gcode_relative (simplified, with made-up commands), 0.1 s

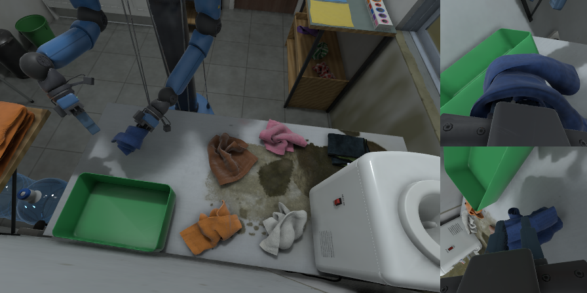R 522 -93 949, 41 53 -74, -46 -58 -67, 22. L 518 1 880, 86 -47 -20, -48 -64 -60, 10. Base. Camera 824 367 1540, -45 -5 -89, -14 99 2

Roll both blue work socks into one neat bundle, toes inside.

T2 G91 G1 X0.0 Y0.0 Z0.0 A0.0 B0.0 C0.0 S5.2
